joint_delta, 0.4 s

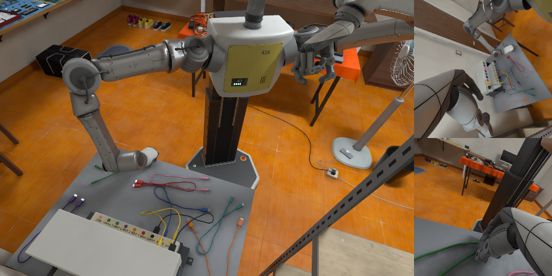R joints 61 89 -125 102 -59 55 45, 221 -482 11, -18 -17 -97, -71 70 0, 0, tips 19 47 122, 20 57 123, 7 49 67, -12 47 60. L joints 107 67 -50 135 108 -65 -4, 442 30 567, 51 0 -86, 13 99 8, 17, tips 16 -27 122, 17 -74 123, 7 -47 80, -11 -44 71. Torso joints 773. Base. Camera 879 -369 923, -63 17 -76, 21 98 4

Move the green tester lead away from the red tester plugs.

R491490502502499486505500t502515493i503486492m500500499r500501499 L500499500500500500500501t499500500i500500500m500499500r500500500 B500500500
